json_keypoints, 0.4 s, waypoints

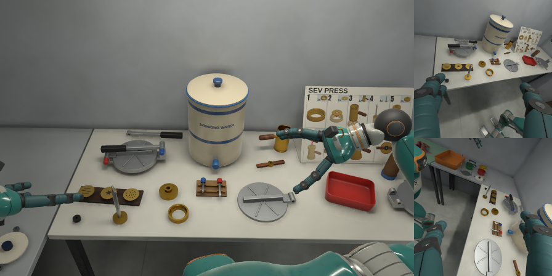R 353 -282 351, 35 76 -54, 91 -16 37, 126, tips 0 -75 146, 12 74 147, -12 74 147. L 410 275 365, 53 -61 -59, -60 -76 25, 126, tips 0 75 145, 12 -74 147, -12 -74 147. Base. Camera -134 113 906, 73 -26 -64, -33 -95 1
{"right": {"points": [311.0, -373.9, 415.4, 286.3, -270.7, 323.4, 419.9, -293.6, 377.7], "thumb": [0.0, -74.9, 145.6], "index": [11.5, 73.6, 146.7], "middle": [-11.5, 73.6, 146.7]}, "left": {"points": [345.9, 348.0, 435.3, 365.7, 219.1, 382.9, 453.5, 330.1, 346.8], "thumb": [0.0, 75.1, 145.4], "index": [11.5, -74.0, 146.5], "middle": [-11.5, -74.0, 146.6]}, "base": [0.0, 0.0, 0.000]}

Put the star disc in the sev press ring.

{"right": {"points": [311.1, -374.2, 415.7, 286.5, -271.0, 323.7, 420.1, -293.9, 378.1]}, "left": {"points": [346.0, 347.5, 435.6, 365.8, 218.7, 383.2, 453.7, 329.7, 347.2]}, "base": [28.8, -26.4, 0.034]}
